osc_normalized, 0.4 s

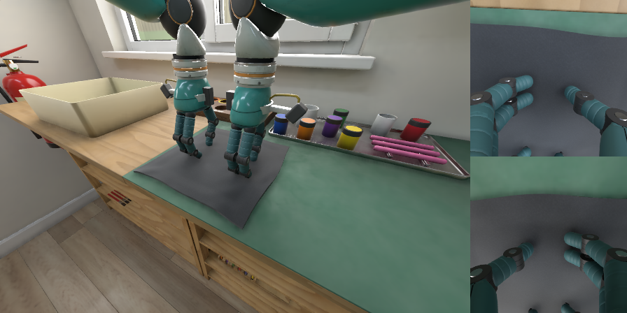R 431 121 19, 0 0 -100, -100 7 0, 36, tips 0 -27 145, 12 26 146, -12 26 146. L 444 245 19, 0 0 -100, 100 -8 0, 37, tips 0 28 146, 12 -26 147, -12 -26 147. Base. Head 25 35. Camera 187 37 211, 74 35 -57, 42 -91 0

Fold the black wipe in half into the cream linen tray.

[-0.003, 0.001, 0.005, 0.000, 0.000, 0.000, 0.57, 0.000, 0.023, 0.002, 0.000, 0.016, 0.007, 0.000, 0.015, 0.001, -0.001, 0.000, 0.005, 0.000, 0.000, 0.000, 0.67, 0.000, 0.030, 0.003, 0.000, 0.015, 0.003, 0.000, 0.021, 0.004, 0.000, 0.000, 0.000, 0.000, 0.000]
